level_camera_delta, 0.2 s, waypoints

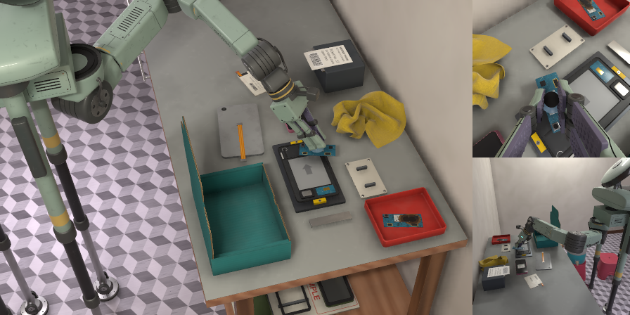R 137 1229 1190, 53 82 -23, -44 3 -90, 17. Base. Camera 1303, -3 73 68, 100 5 0

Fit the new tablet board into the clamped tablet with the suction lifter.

R483502510500480500483 B500500500
